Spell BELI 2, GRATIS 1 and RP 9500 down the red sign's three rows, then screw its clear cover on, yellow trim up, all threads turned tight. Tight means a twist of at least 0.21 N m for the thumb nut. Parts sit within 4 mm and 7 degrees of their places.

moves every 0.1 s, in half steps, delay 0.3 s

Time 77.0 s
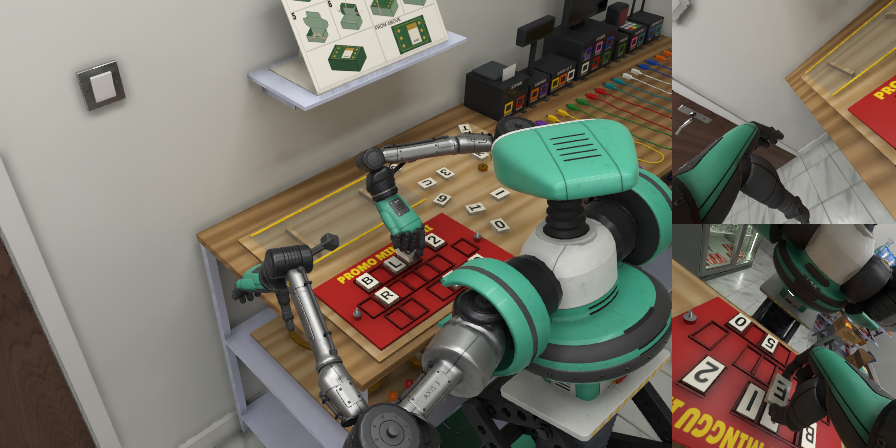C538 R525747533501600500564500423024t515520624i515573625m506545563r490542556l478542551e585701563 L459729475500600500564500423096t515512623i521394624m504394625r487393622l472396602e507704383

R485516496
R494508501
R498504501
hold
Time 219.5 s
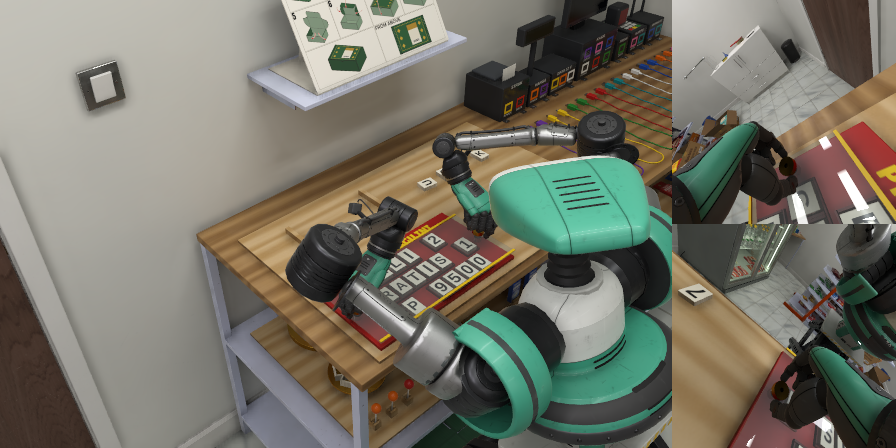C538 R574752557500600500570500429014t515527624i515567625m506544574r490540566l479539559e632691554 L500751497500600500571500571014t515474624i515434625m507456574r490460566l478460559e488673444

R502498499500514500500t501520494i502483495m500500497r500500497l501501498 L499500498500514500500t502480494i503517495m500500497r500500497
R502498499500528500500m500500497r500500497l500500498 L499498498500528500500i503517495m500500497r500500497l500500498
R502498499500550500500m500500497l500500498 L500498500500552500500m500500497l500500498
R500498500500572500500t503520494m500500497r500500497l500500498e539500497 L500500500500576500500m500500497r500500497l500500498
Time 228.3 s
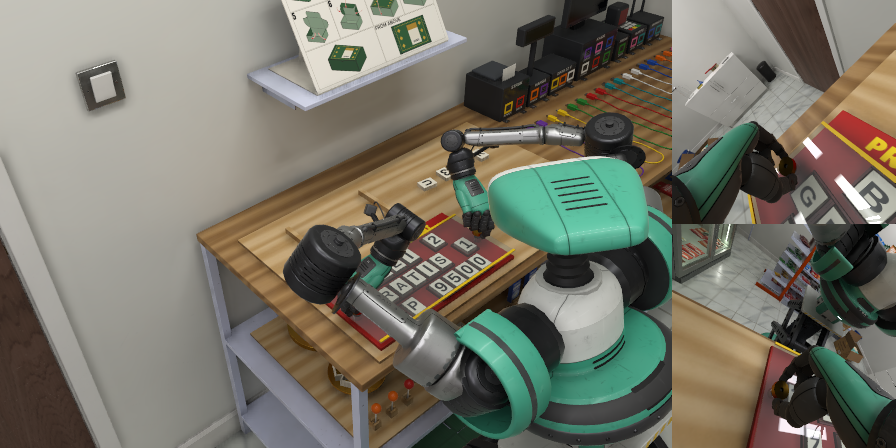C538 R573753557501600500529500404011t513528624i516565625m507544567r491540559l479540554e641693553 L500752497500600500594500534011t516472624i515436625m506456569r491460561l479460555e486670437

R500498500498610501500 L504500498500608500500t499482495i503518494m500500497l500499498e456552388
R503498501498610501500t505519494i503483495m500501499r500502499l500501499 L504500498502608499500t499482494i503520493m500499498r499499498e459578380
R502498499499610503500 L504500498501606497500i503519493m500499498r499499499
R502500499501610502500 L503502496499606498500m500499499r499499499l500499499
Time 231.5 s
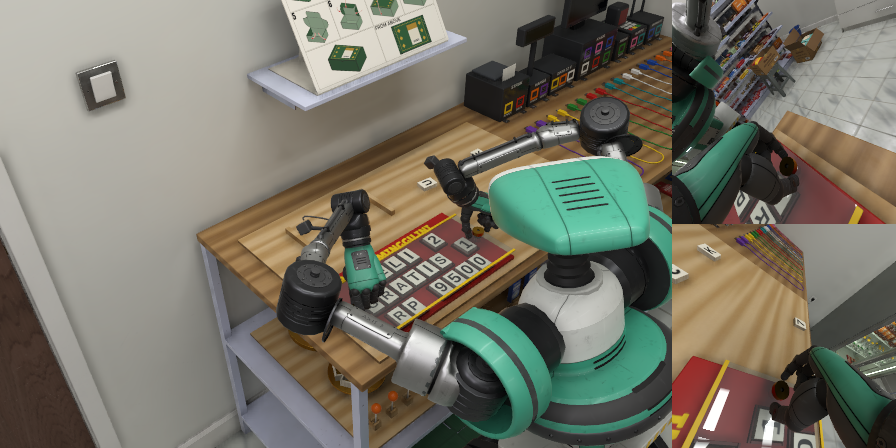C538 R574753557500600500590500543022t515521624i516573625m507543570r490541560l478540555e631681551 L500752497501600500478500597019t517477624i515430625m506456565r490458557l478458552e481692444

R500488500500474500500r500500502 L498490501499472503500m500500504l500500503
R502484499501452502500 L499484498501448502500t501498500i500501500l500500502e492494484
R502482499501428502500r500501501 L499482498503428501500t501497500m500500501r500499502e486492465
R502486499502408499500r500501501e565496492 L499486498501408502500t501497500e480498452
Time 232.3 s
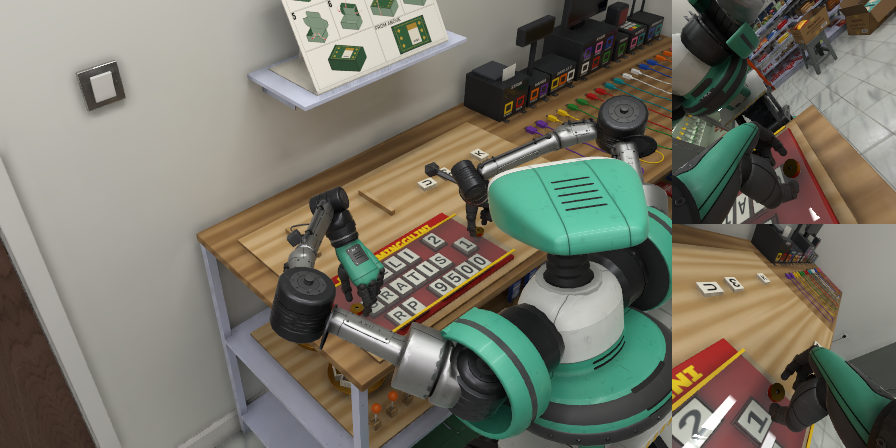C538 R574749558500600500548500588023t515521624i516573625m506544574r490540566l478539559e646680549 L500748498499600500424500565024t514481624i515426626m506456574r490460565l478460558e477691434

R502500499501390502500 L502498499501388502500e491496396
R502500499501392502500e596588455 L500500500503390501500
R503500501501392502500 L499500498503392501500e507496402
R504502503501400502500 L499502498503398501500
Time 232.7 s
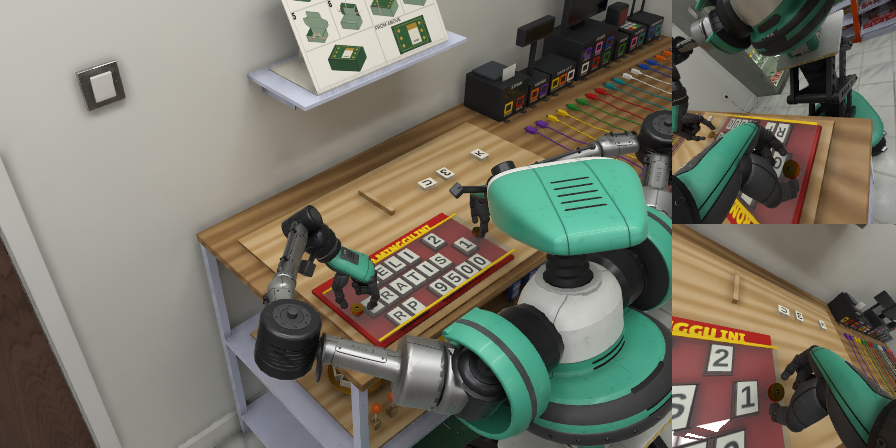C538 R573749557501600499468501595023t515521624i516573625m506544574r490540566l478539559e669694543 L500748497499600499401499487024t515480624i515426626m506456574r490460566l479461560e473691414

R501496502500408504500 L500496500503404501500
R501500502499412503500 L502500499502410499500e514488454
R499500503498416501500 L502498499503414501500
R499500503500418500500 L500498500501418502500e504504485
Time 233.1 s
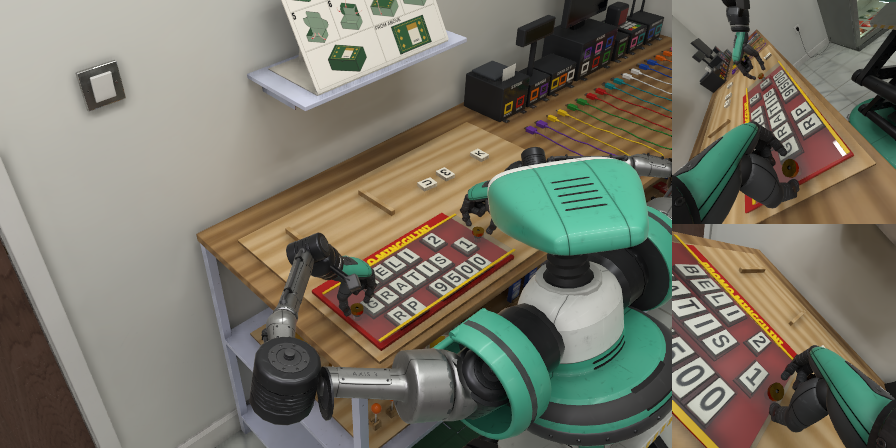C538 R574749557501600501415501553023t515521624i516573625m506544574r490540566l478539559e679704536 L500748497499600499432499427024t515480624i515426626m506456574r490460566l479461560e474691400

R500500500501416502500 L501500502500416500500e495518503
R500500500501412502500 L498500501500410500500e490514522
R500498500500408500500 L498498501501404502500
R500500500500398500500 L498498501501396502500
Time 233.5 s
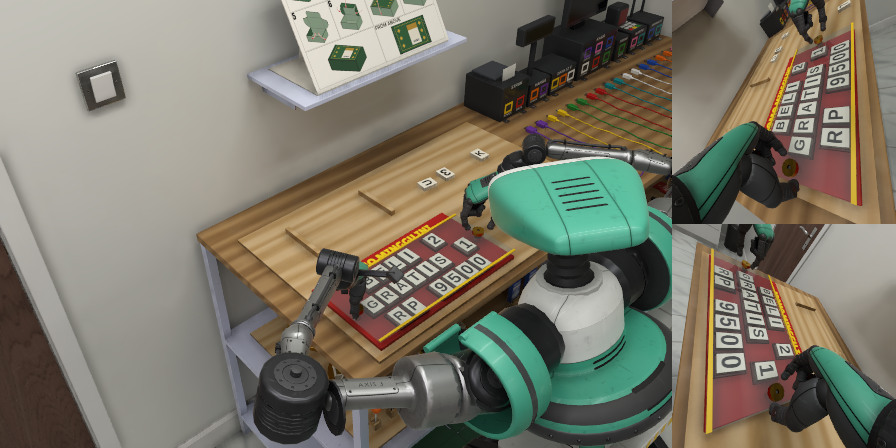C538 R574749557501600500401501486023t515521624i516573625m506544574r490540566l478539559e676701539 L500748497500600500497500400024t515480624i515426626m506456574r490460566l479461560e476691393

R500500500501392502500 L499500503501390502500e502450603
R498500501501388502500 L499500503501386502500
R500500500502388499500 L498500501499384503500e519456626
R499502498502388499500 L500502500498384501500
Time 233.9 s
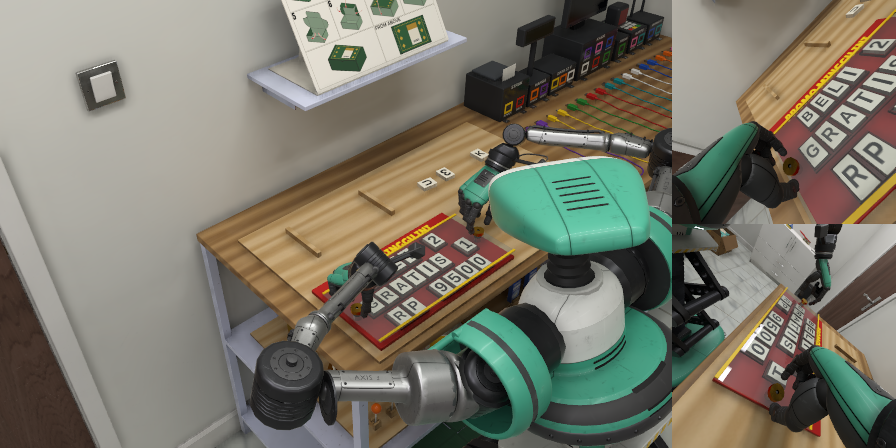C538 R574749557501600500428500431023t515521624i516573625m506544574r490540566l478539559e666696545 L500748497501600500556500417024t515480624i515426626m506456574r490460566l479461560e474689401

R499506498502390499500e410482515 L501506497498388501500e531482609
R499512498502396499500e422480508 L501512497496394502500e541468591
R500514500504408498500t500502500i499498500e440486504 L499512498496406502500t500498500i500502500e544466575
R502516499502430499500t501503500i500497500e461494501 L502512499498428501500t500497500i500505499r500500499l500500499e530484550
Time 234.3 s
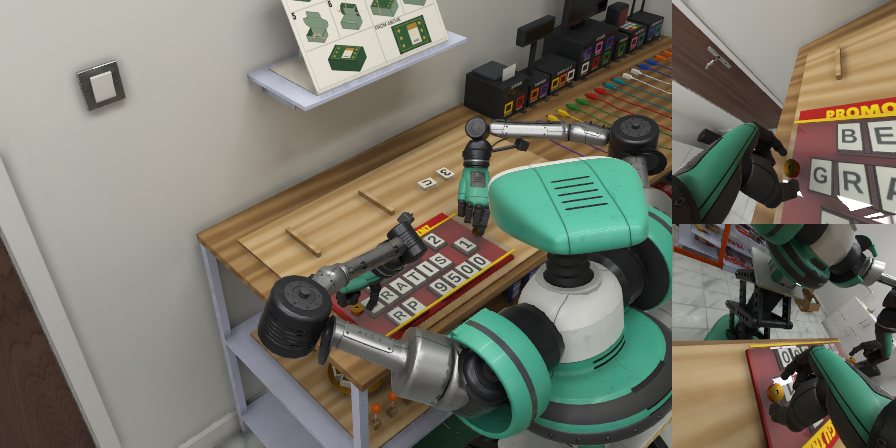C538 R574749557499600499512499401023t515521624i516573625m506544574r490540566l478539559e642692553 L500749497501600501600499497024t515480624i515426626m506456574r490460566l479461560e479680431

R502512499502452499500t501510499i501491499m500500498r500500498l501501498 L502510499500452500500t501490499i501511498m500500498r500500498l500499498e520494533
R502506499502476499500t500502500i500498500m500500501r499500500l501500500 L500506500500474500500t500498500i500503500m500500501r500499500l501500500e514488516
R500500500502492499500t500508499i500492499m500500499r500500499l501500499 Lt500501500i500497500m500500501r500500501
Rt499496501i499504501m500500502r500500501l500500501 Li499495501r500500501l500500501
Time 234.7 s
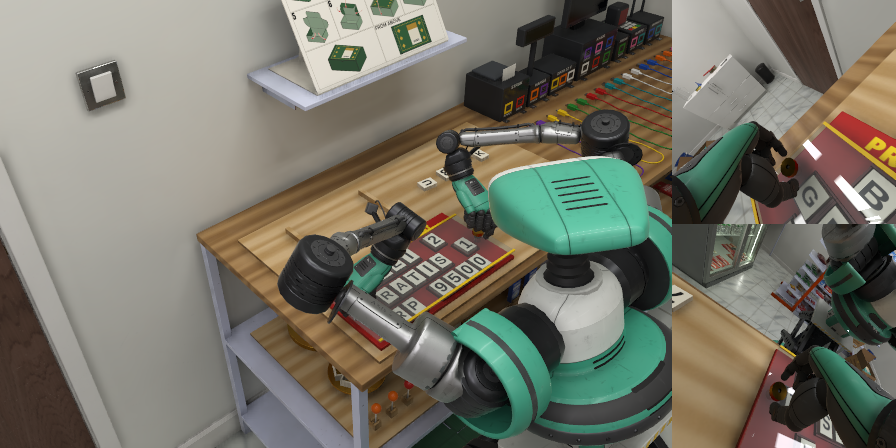C538 R574753557500600499566500425020t515523624i515572625m506544574r490540566l478539559e632690553 L500752497500600500584500555020t515478624i515429625m506456574r490460566l478461559e486675442

R500500500500500500500t499496501m500500501l500500501
Rt499495501 L499500498t500502500
Rt500498500 Lt500502501
Rt500505500i500496500 Lt500498501i500504500
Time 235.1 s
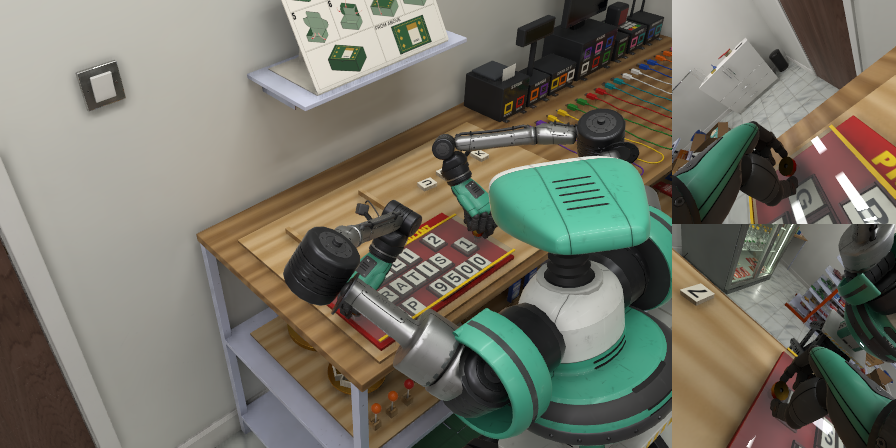C538 R574753557500600500571500430016t515525624i515568625m506543574r490540565l479539559e631689553 L500752497500600500579500561019t515477624i515429625m506456574r490460566l479461560e487674443

Rt501508500i500494500 Lt500492501i500506500
Rt500507500i500494500 Lt500495500i500506500
R497500499500502500500t500501500i500494500 L501502497t499493500i500506500
R499500498t501506498i501494498m500500499 Lt500494499i501504499
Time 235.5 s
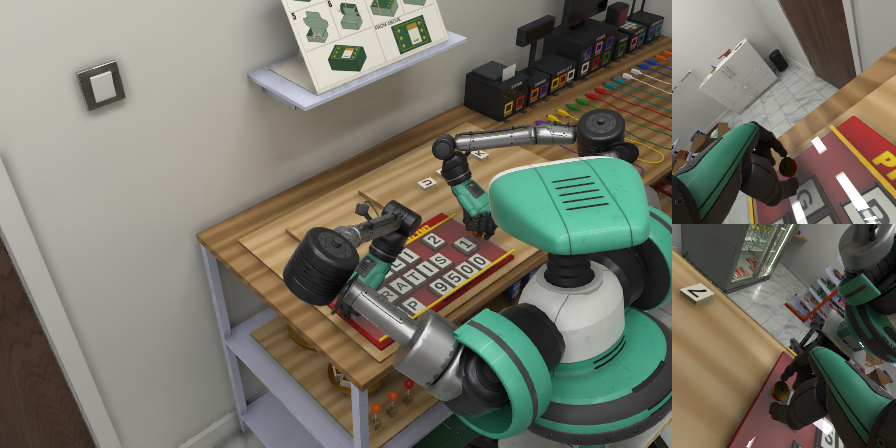C538 R574753557500600500571500430018t515524625i515570626m506543574r490540566l479539560e631689553 L500752497500600500579500561019t515477625i515430626m506456574r490460566l478461560e487674443

Rt501514496i501487496m500500497r500500497l500500498 L499502498500502500500t501487497i502511497m500500498r500499498l501500498
R500500500500504500500t502522493i503481493l501500497 L499502498498506501500t501480494i503518494m500500497r500500497
R500498500500514500500t502519495i502484495m500500497r500500497 L499502498498514501500t501478492i503519493r500500497l501500497e503492496
R500498500500530500500t501511497i501491497m500500497r500500497l501501497 L499502498500528500500t501478493i503520493m500500497r500500497
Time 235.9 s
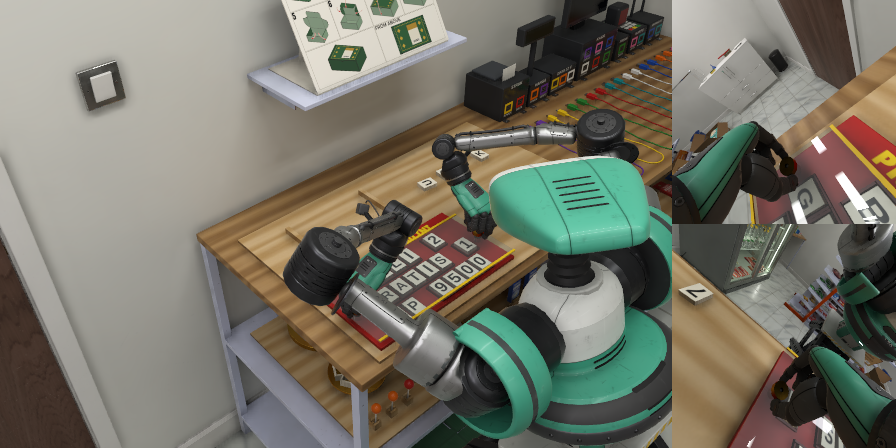C538 R574753557500600500571500429013t515526625i516565626m506543574r490540566l479539559e631689553 L500752497500600501579500561013t516473625i515434626m506456574r490460566l478461560e487674442

R500498500500554500500t502510498i501492498m500500497r500500497 L498502501500552500500m500500497r500500497l501500498
R500498500500576500500t502509498i501493498m500500497l500500498 L498502501498574501500m500500497r500500497l500500498
R500498500500594500500t503510498i501492498m500500497r500500497l500500498e564508495 L500502500498592501500m500500497r500500497l500500498e481492440
R501498502498606501500t503513497i501490497m500500497l500500498 L501502497499604498500
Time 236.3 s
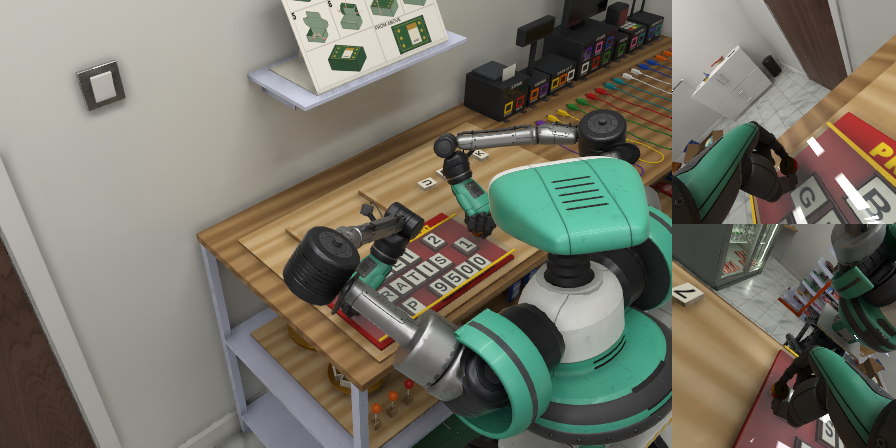C538 R574753557500600500562500422012t514528624i515565625m506544571r490540562l479539556e633690554 L500752497500600501586500552011t516472624i516435625m507456571r490460563l479461557e487673441

R503498501499612503500t504514496i502488496m500500497r500501497l500501498e593512481 L501502497499608498500t499479493m500500497r500499497l500499498e471506401
R502498499499612503500t504516496i502485496m500500497l500501498 L502502499500610500500e464536391
R502498499498612501500t504517495i502483495 L504502498500610500500t498480493m500500497l500499498
R502498499498610501500t504519494i502482494m500501498r500501499l500501499 L504502498499608498500m500500497r499499498l500499498e469582382
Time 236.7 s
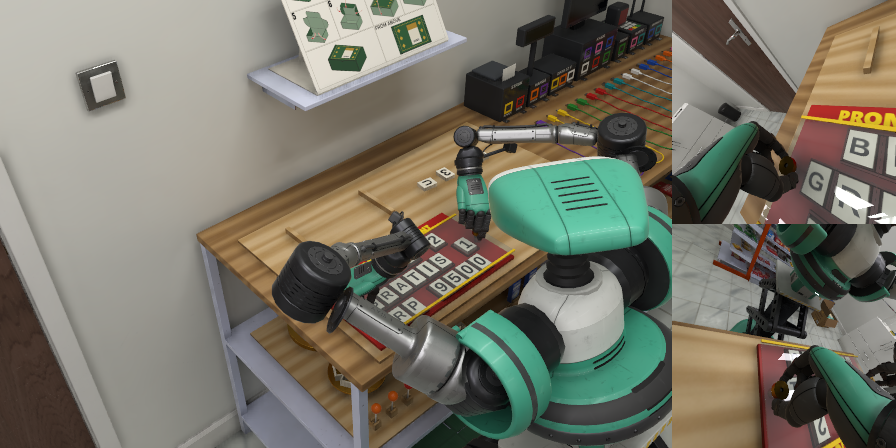C538 R573753557501600500491500400011t514528624i515565625m506544566r490540559l479540553e650693551 L500752497501600500598499481010t518471624i516436625m507456567r490460560l479460554e481672423

R502500499500606500500i503482494l500501499 L504502498499604498500
R502500499500602500500r499501499 L503504496502602499500
R502500499499596503500r499501499 L504504498502596499500t499481494m500499499r500498499l500499499
R502500499501590502500 L504504498499588498500
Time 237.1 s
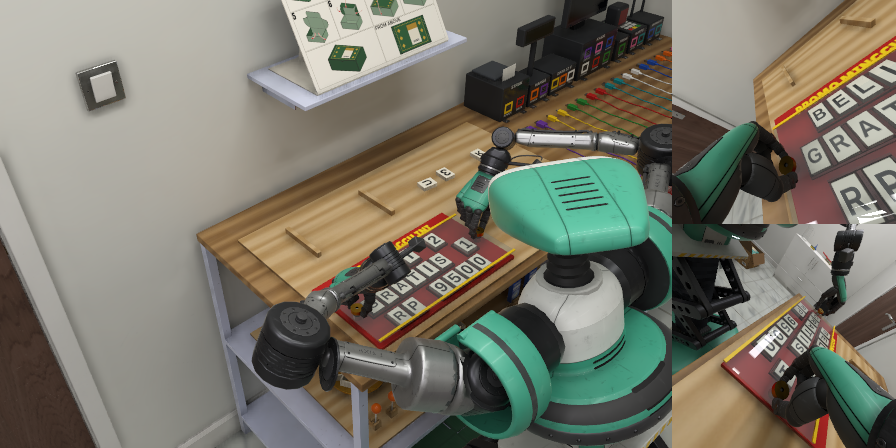C538 R574753557501600500421501438011t514529624i515565625m506544563r490541557l478541552e669698543 L500752497500600499556499417010t517470624i515435625m507456564r490459557l478459552e475686401

R502500499500588500500 L504504498499584498500
R502500499500586500500 L504504498498584496500
R502500499500586500500 L503504496498584496500
R502500499501590497500 L504504498499590498500
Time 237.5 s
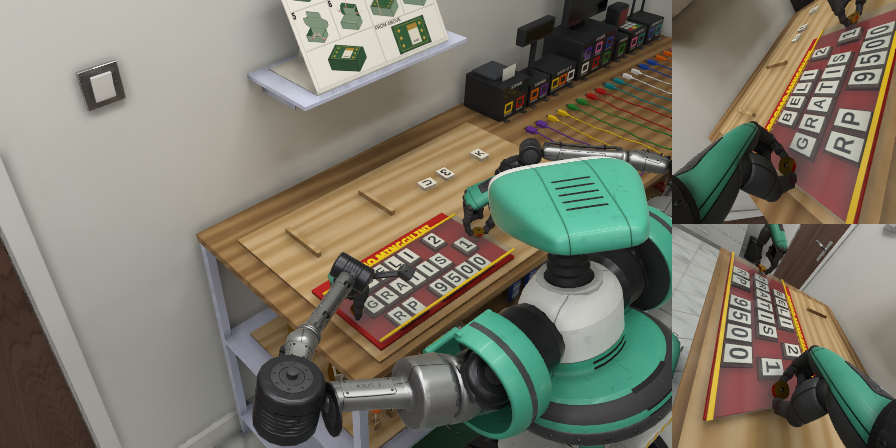C538 R574753557500600499400500503011t513529624i516565625m506545563r490542556l478542551e679705536 L500752497499600500492500400010t515470624i515435625m507455562r490457556l478458551e475692393

R502500499501598497500 L504506498499596498500
R501502497501604497500t505518495r500501500 L504506498497602499500e489502576
R502502499501608497500 L504504498497606499500
R502502499501610497500 L504504498497608499500e498502600
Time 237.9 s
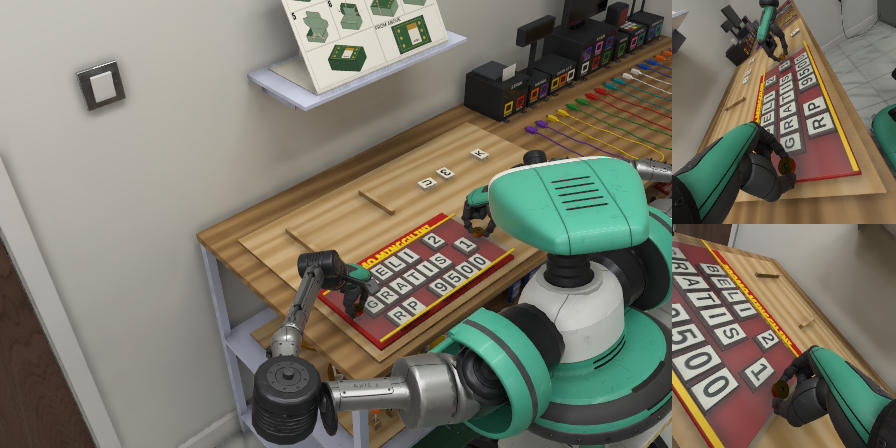C538 R574753557500600499423501564010t514529624i516565625m506545563r490542556l478542551e677703538 L500752497499600501434500424010t515470624i515435625m507455562r490457556l478458551e473695401

R501502497499612498500e383444548 L504504498497610499500
R501502497499612498500 L504504498497610499500e512500602
R502502499498612496500 L502504499497610499500
R499502498498608496500t505519494e397468515 L502504499497610499500e524496588
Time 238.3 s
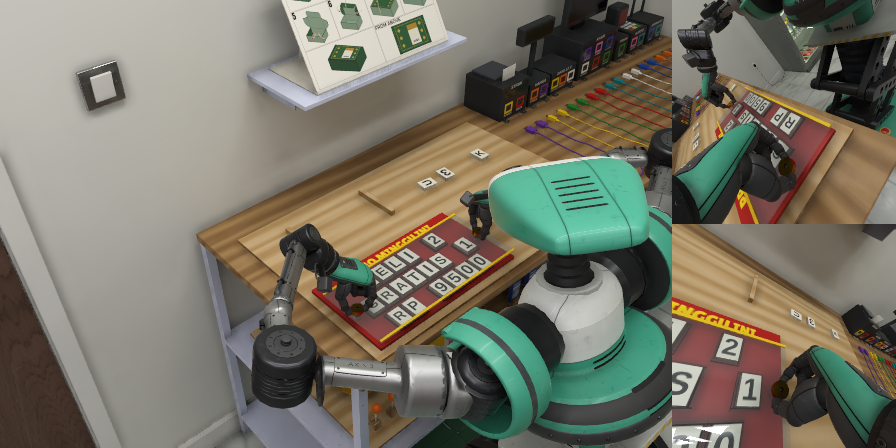C538 R574753557499600500491500600011t514529624i516564625m506545563r490543556l478542551e658693549 L500752498500600501400500491011t515471624i515436625m507455562r490457556l478458551e473695420

R499502498498602496500e412458501 L502504499498610501500
R499500498498584496500t503510498i501491498e433458494 L502504499498606501500
R499500498499562498500t500500501i500500501e456466492 L502504499497598499500e526480550
R500500500500540500500t500499500i500501500 L502504499497582499500t500489497i501510497e523472536
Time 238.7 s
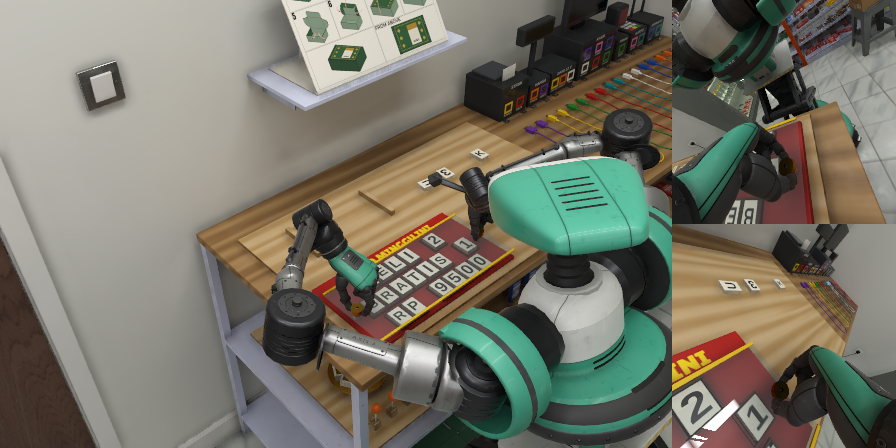C538 R574753557499600500566501575011t514528624i516564625m506545563r490543556l478542551e637685552 L500752497500600501424499565011t516472625i516436625m507455562r490457556l478458551e477694438

Rt500498500i500501500 L502504499498562501500t499500500i500501500
R502502499497504499500t500498499i500502499 L502504499498540501500t499501500i500499500
Rt500497500i500503500 Lt498502500i501498500e506492508
Rt501493500i500509500m500499504r500498503l501498502 L500504500497506499500t498502500i501498500
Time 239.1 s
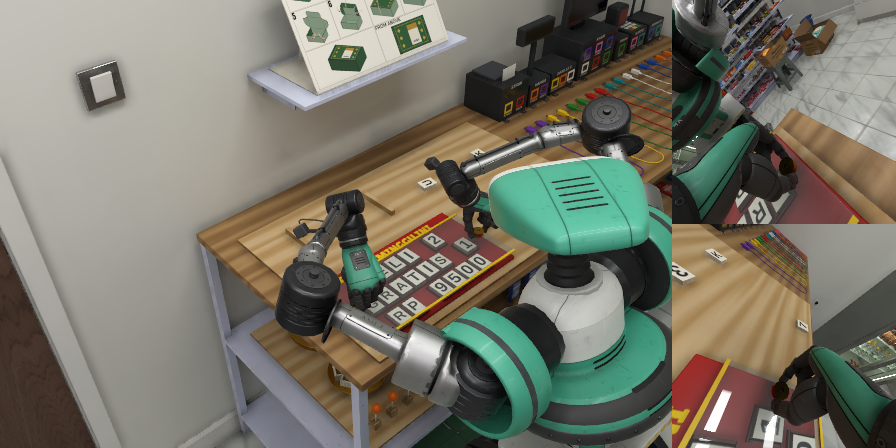C538 R574753557500600501590500543013t514527625i516565626m506545563r490543556l478542551e631681551 L500752497500600501479499598011t517472625i515436625m507455562r490457556l478458551e481690445

Rt501492500i499510501m500498507r500497504l501497503 Lt498503500i500497500
Ri499506500m500498508r500498506l501498506 Lt497508500i499493500m500501504r500502504l500502503
Rt501495500i499501500m500500506r500500504l500499505 Lt497509500m500501506r500501504l500501503
Rm500501504r500500503 Lt496510500m500500507r500502507l501502506
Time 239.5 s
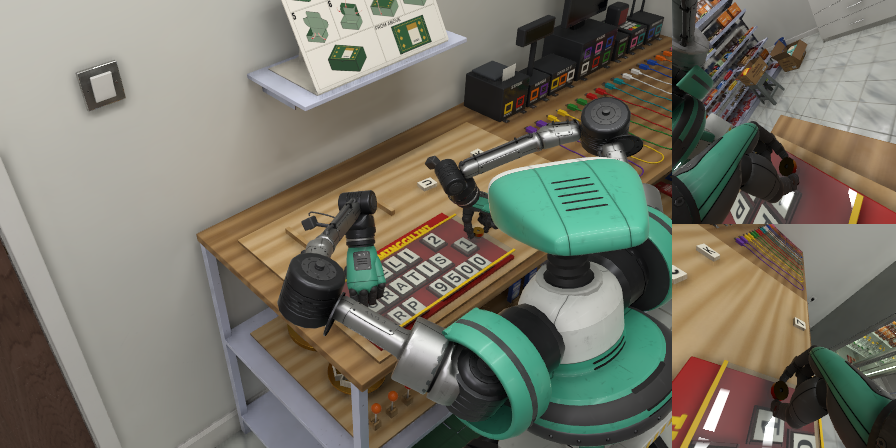C538 R574753557500600500590500543019t514523624i516571625m506544565r490542558l478541552e631681551 L500752497500600500492500600014t518473624i516434625m507455562r490457556l478458551e482689446

Rt501500500i500499500m500501503r500500502 Lm500500506l501501503
Rt500502500i500499500r500500502l501500502 Lm500500506r500500504
R498500501t500503500r500500502 Lt498504500r500500502l500500502
Rr500500502 Lt499501500r500501503l500501504
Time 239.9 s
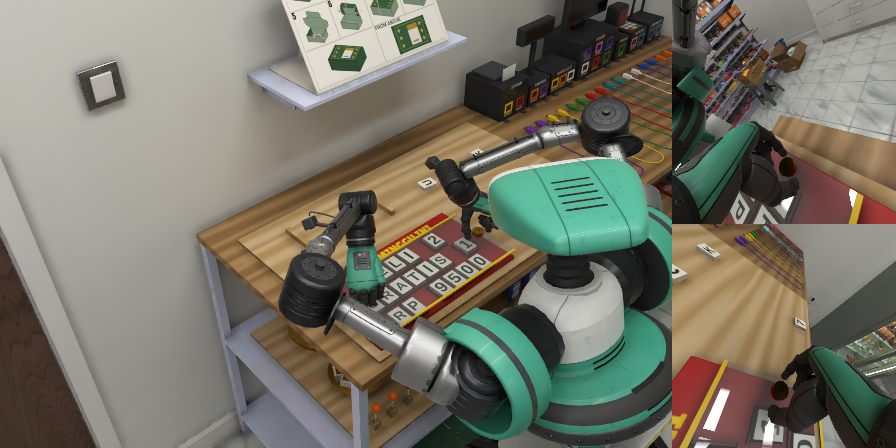C538 R574753557500600500590500543027t515517624i515574625m506543573r490541563l478539557e631681551 L500752497500600500492500600024t515480624i515427625m507456569r490459561l478460555e482689446

Rt500502500l500500501 Lt501494500i501504500r500501501l500501503
Rt500502500 Lt501488499i501509499m500500497r500500498l501500499
Rt499502500 Lt502482497i502515497r500500497
R500500500500498500500 L501502497500498500500t501488498i501508498m500500497r500500497
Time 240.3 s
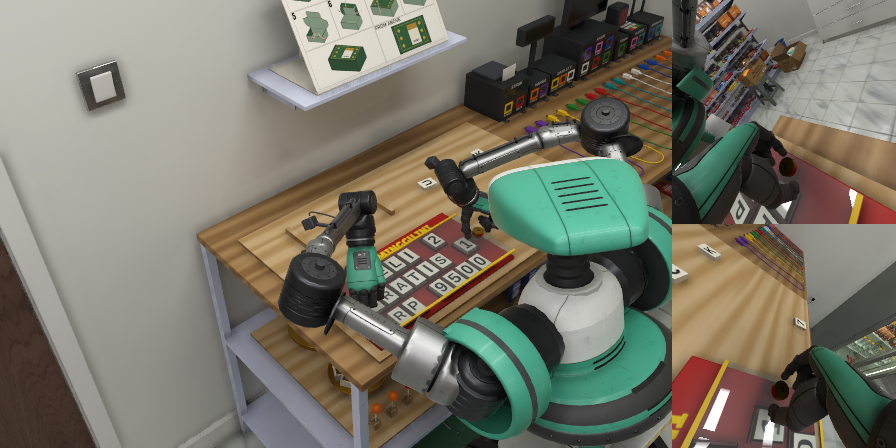C538 R574753557500600500590500543024t515519624i515574625m506543574r490540565l479539559e631681551 L500752497500600500492500600025t514482624i515427625m507456574r490460565l478461559e482689446

R500496500500488500500 L501496497500488500500t500507501i499492501m499500502r500500502l500500502
R500488500500474500500 L500490500500474500500t500510502i499489502r500500502l500500502
R500488500500474500500 L500490500500474500500t500510501i498489501m500500503
R501494497502486499500t500499500 L500494500500486500500t500504500i499497500m500500502r500500502l500500501
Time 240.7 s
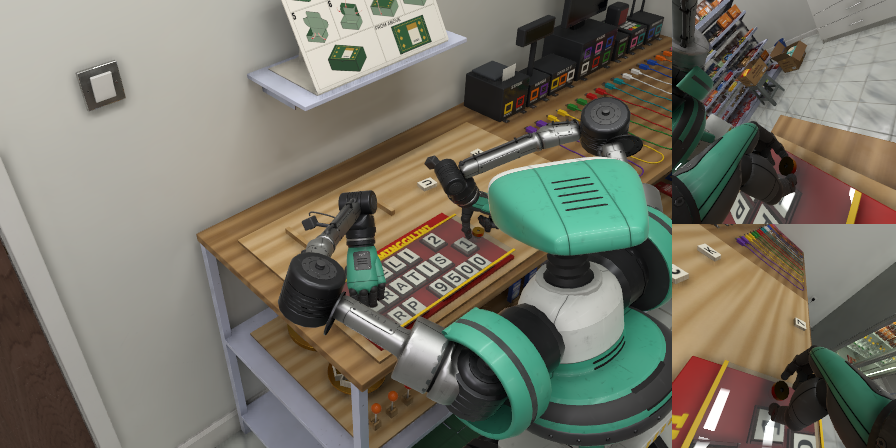C538 R574753557500600500590500544023t515521624i515574625m506543574r490541566l479539560e632681551 L500752497500600500490500600012t515473623i516435624m507456571r490460562l479461557e482689445

Lt500499500i500501500e502494499
R500500500500500500500 L500500500
hold
hold
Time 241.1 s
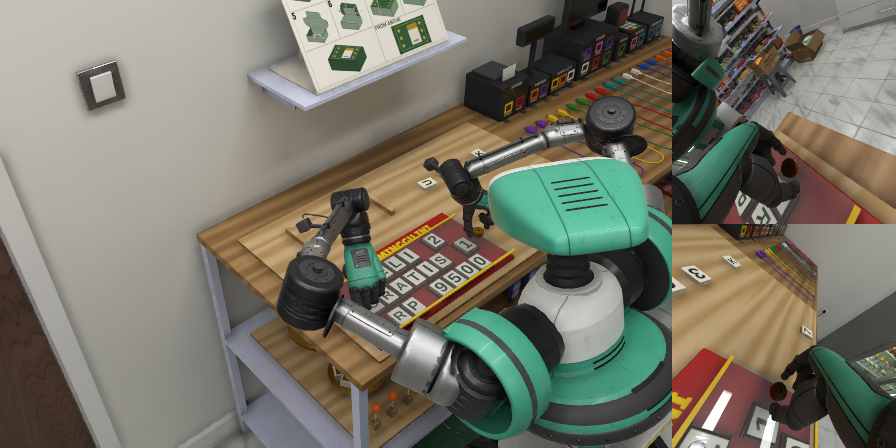C538 R574751557500600500583500556022t515521624i515574625m506543574r490541566l479539560e633681551 L500750497500600500476500597027t515482625i515425625m506456574r490460565l479461559e481689445

hold
R500496500500488500500 L500496500500486500500
R500492500500472500500 L500492500500470500500
R500488500500450500500 L499490498500448500500
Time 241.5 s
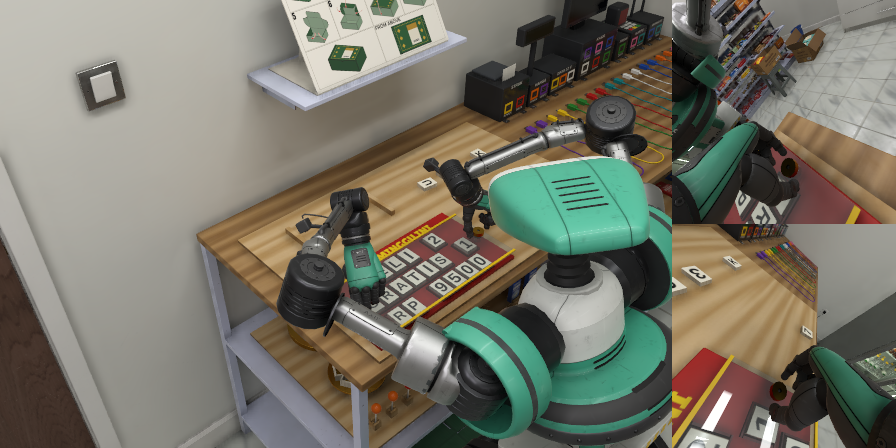C538 R574752557500600500583500556023t515520624i515574625m506543574r490541566l479539560e633680550 L500751497500600500476500597024t515480625i515426626m506456574r490460566l479461559e482688445

R499488498500430500500 L499490498501426502500e485500467
R502490499501412502500e572504489 L501494497501406502500e481496449
R502496499501400502500e594516485 L502496499502392499500
R501498497501396502500e607548483 L502496499502386499500
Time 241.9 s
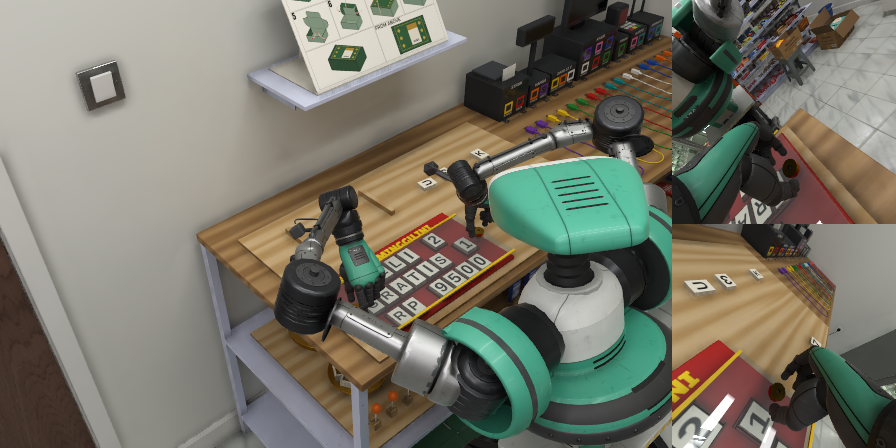C538 R573750557500600500558500581023t515520624i515574625m506543574r490541566l479539560e640680550 L500749497500600500443500582024t515480625i515426626m506456574r490460566l479461559e480689440

R501500497502394499500 L499500498500386500500
R502500499503394501500 L499500498501386502500e483500398
R500500500501394502500e601584455 L500498500503386501500e493490395
R502500499501396502500 L501498497503388501500
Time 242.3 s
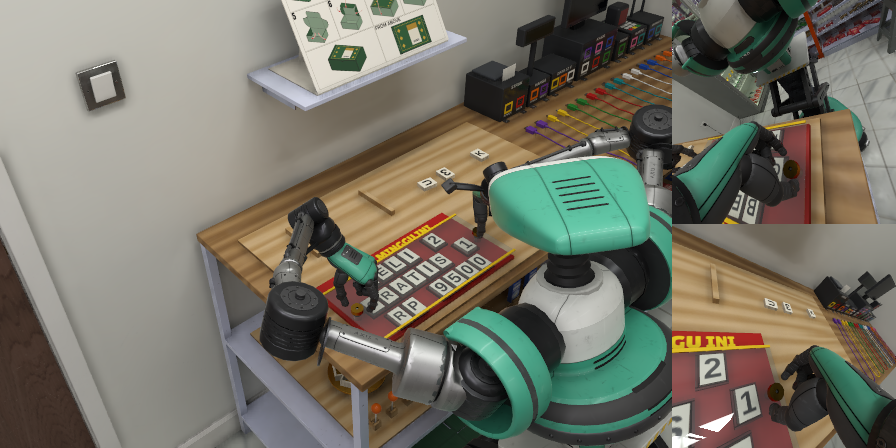C538 R574749557500600499486501599023t515520624i515574625m506543574r490541566l479539560e661689546 L500748497500600499401500514024t515480625i515426626m506456574r490460566l479461559e474690424

R504502503501400502500 L499500498503392501500
R502498504501406502500 L500498500503400501500e513490423
R501498502499414503500 L500500500503408501500
R501498502499420503500 L502498499503412501500
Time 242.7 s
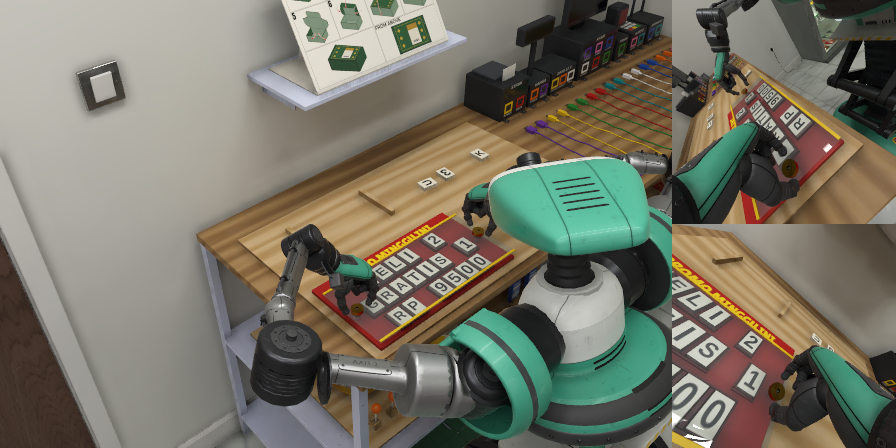C538 R574749557501600500421500562023t515520624i515574625m506543574r490541566l479539560e678703537 L500748497500600499423499437024t515480625i515426626m506456574r490460566l479461559e474689403

R498500501501424502500 L502498499500418500500e507502472
R498500501500426500500 L500498500500420500500e499522487
R500500500500424500500 L500502500501418502500e493528503
R500500500500418500500 L499504503501412502500e486528522
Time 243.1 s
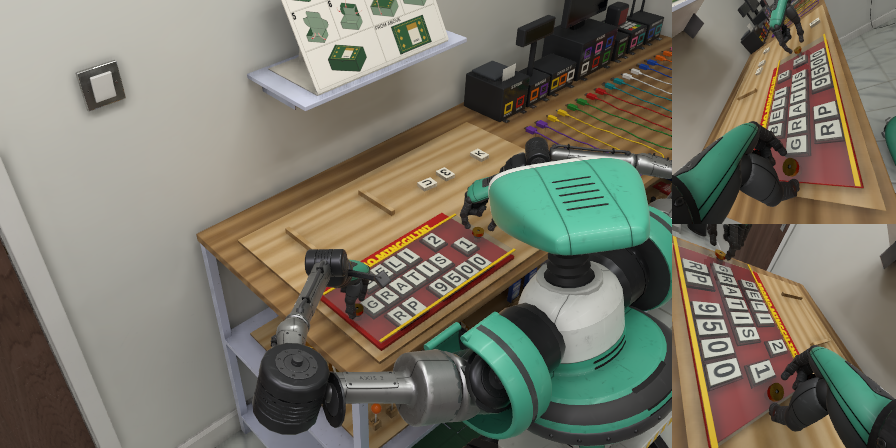C538 R574749557500600500400500506023t515520624i515574625m506543574r490541566l479539560e679704536 L500748497500600500477500403024t515480625i515426626m506456574r490460566l479461559e477686393

R500500500500412500500 L499504503501406502500
R498500501500404500500 L499508503501402502500
R498500501501398502500e417472539 L499512503501406502500t500498500i500503500
R498502501501394502500 L498514501501426502500t500494499i500505499m500500499r500500499
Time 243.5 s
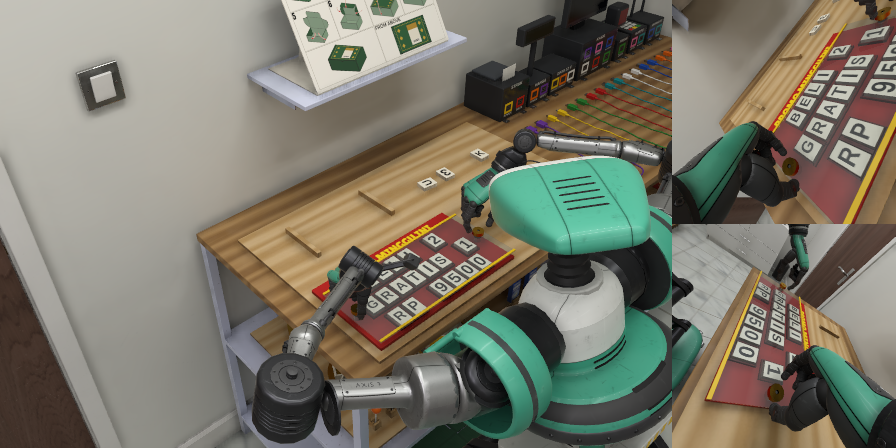C538 R574749557501600500414500448023t515520624i515574625m506543574r490541566l479539560e670698543 L500749497500600499539499408024t515480625i515426626m506456574r490460566l479461559e475691397

R499506498503394501500e409478532 L497512499501448502500t500498500i500502500m501500500r499500500
R498510496502400499500 L499506498498472501500m500500501r499500500
R501512497502412499500t501502500i500498500 L501504497498490501500m500500501r500500501
R502514499502432499500t501505499i500496499e445494510 L502502499
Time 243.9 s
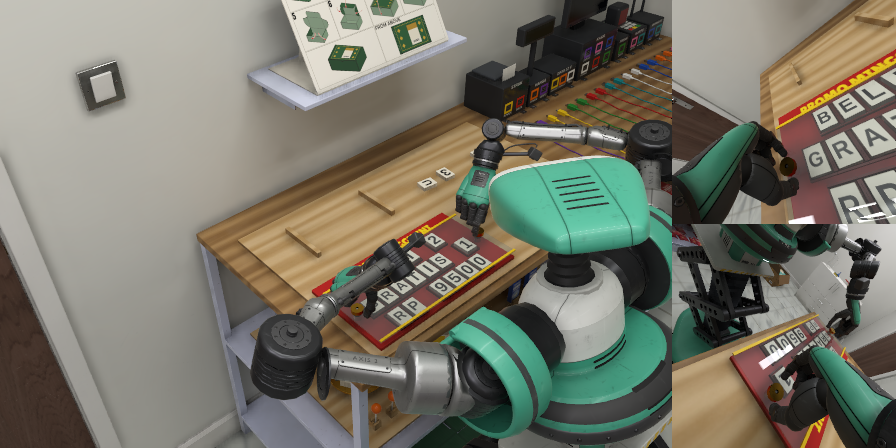C538 R573750557500600500475500403023t515520624i515574625m506543574r490541566l479539560e652693551 L500752497500600501582501442018t515476624i515430625m506456574r490460566l479461559e474687412

R500512500502452499500t501502500i500498500 Lt500501500
R500506500502474499500t500505499i500495499
R500504500t501510498i501490498m500500497r500500497l501500498
Rt500499500i500501500m500500501r500500501l501500500
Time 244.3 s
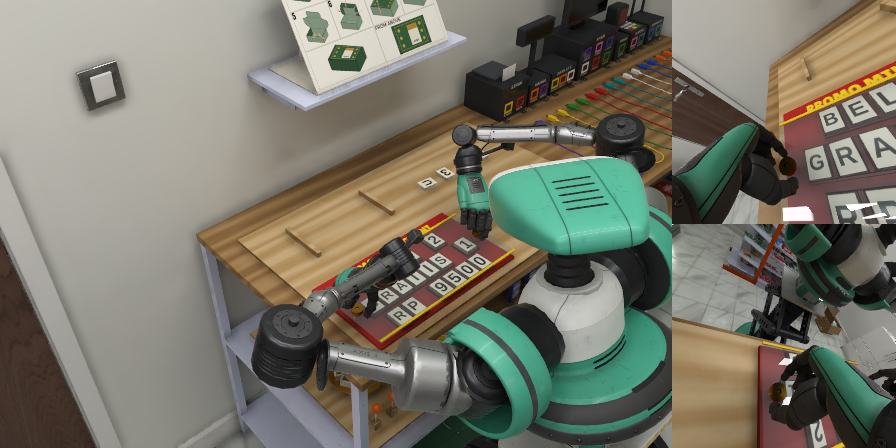C538 R573752557500600500526500404019t515523624i515571625m506543574r490541566l479539560e640692553 L500752497500600500584501446019t515477625i515428626m506457575r490460566l479461559e474687414

R500500500500500500500m500500501r500500501 Lt500502500
Rt499494501l500500501
Li499500500
Rt500502500i500499500 Lt500498500i499503500
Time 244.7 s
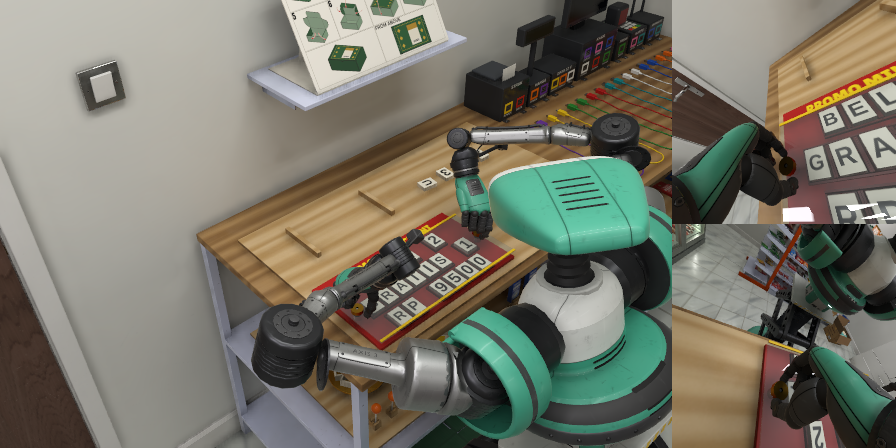C538 R573753557500600500530500405017t515525624i516569625m506543574r490540566l479539559e639692553 L500752497500600500584500446020t515477624i515428626m506457575r490460566l479461559e474687414

Rt500506500i499493500 L499502498t500495500i500505500
R501500502500502500500i500491500 L497502499i500506500
Rt500504500i500496500 Lt500495500i500506500
Rt500504500i500499500 Lt500496500i500506500
Rt501504499i501496499 L502502499499502498500t500500499i500504500
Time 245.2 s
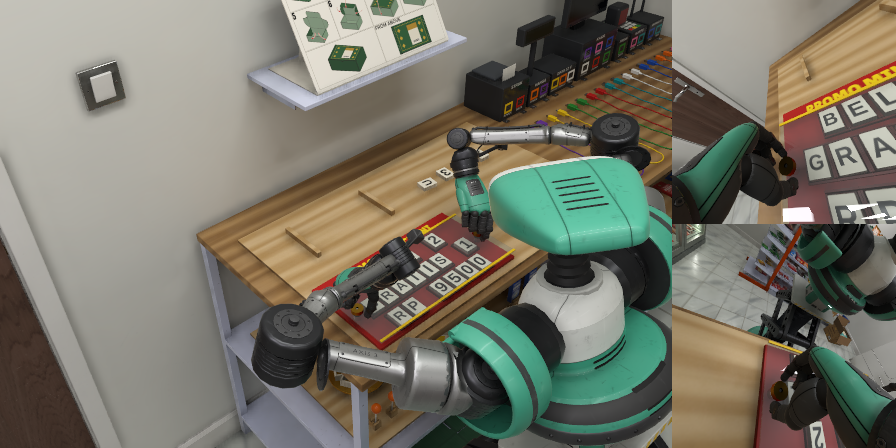C538 R573753557500600500530500405018t515524624i515570625m506543574r490540566l479539560e639692553 L500752497500600500584501446018t515477624i515430626m506457575r490460566l479461559e474687414

R500498500500504500500t501511497i501488497m500500497r500500497l500501498 L502502499499504498500t501493498i502509497m500500499r500500499l500500499
R500498500500514500500t502517495i503481494l501500497 L499502498500514500500t501486496i502515495m500500497r500500497l500500497
R500498500500526500500t502518494i503481493m500500497r500500497l501500497 L501502497500528500500t502480494i504520492l501500497
R500498500500548500500t502518494i503480493m500500497r500500497l501501497 L502502499499550498500i503518494m500500497r500500497e500512447
